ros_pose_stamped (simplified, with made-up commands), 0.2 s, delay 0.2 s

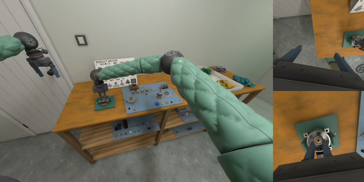R 702 340 928, 0 0 -100, 32 -95 0, 24. L 657 652 1149, 0 0 -100, 0 -100 0, 110. Camera 149 16 1461, 78 5 -63, 7 -100 1
right_pose: {position: {x: 0.7023, y: 0.3397, z: 0.9279}, orientation: {x: -0.987, y: -0.160, z: 0.000, w: 0.001}}
right_gripper: {position: 0.0239}
left_pose: {position: {x: 0.6569, y: 0.6519, z: 1.1485}, orientation: {x: 1.000, y: 0.000, z: -0.001, w: 0.000}}
left_gripper: {position: 0.1100}

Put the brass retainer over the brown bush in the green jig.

right_pose: {position: {x: 0.7309, y: 0.2854, z: 0.9809}, orientation: {x: -0.989, y: -0.145, z: -0.001, w: 0.001}}
right_gripper: {position: 0.0509}
left_pose: {position: {x: 0.6561, y: 0.6515, z: 1.1488}, orientation: {x: 1.000, y: 0.000, z: -0.001, w: 0.000}}
